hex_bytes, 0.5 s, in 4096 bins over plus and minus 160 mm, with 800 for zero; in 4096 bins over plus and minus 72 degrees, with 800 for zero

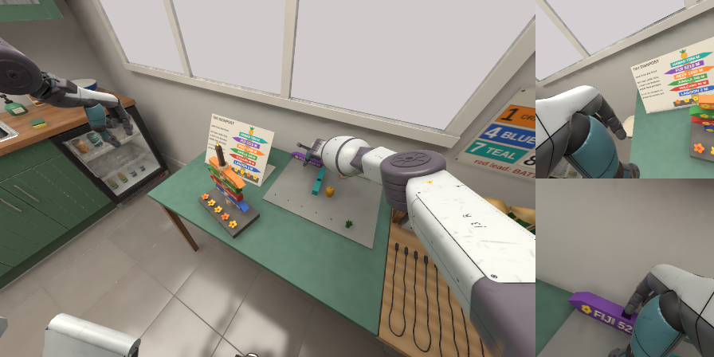R 242 685 834, -18 95 25, 50 -13 86, 40, tips 22 17 153, 21 99 155, 9 54 92. L -456 305 485, 0 100 0, -4 0 -100, 26, tips 22 -26 153, 22 -90 155, 9 -54 92. Base. Head 12 46. Camera 750, 0 71 70, 100 0 0

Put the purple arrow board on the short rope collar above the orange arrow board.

7D87E88E37E97F07F8AB0800800800800800800800800800800800800800800800C91800800800800800800800800800800800800800800
